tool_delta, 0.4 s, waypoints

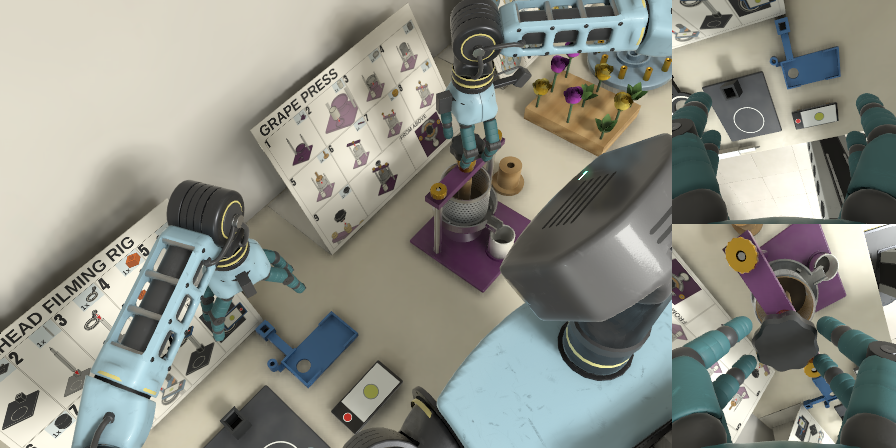R 116 763 660, -1 100 -1, 28 -1 -96, 51, tips 19 -33 130, 19 34 131, -19 34 131, -19 -33 131. L -219 761 396, 0 100 0, 86 0 52, 112, tips 19 66 131, 19 -66 131, -19 -66 131, -19 66 131. Base. Camera 1014, -11 82 56, 99 13 0

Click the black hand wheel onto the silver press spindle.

R529498454500500500503t499497501i500501500m500501500r500498500 L500500500 B500500500
